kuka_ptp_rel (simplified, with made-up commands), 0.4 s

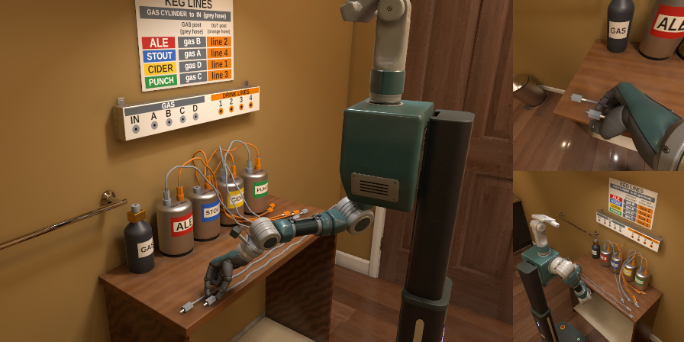R joints 15 12 -58 98 0 -55 87, 431 163 32, -3 61 -79, 98 -15 -15, 13, tips 14 27 124, 15 66 126, 6 44 74, -10 40 66, -21 39 59. Torso joints 786. Base. Camera -152 961 727, 46 -83 -32, -87 -49 1

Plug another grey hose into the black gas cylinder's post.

PTP_REL {A1 -0.80, A2 -0.48, A3 0.00, A4 -2.95, A5 -1.02, A6 2.95, A7 0.17}
GRIP(12.3)
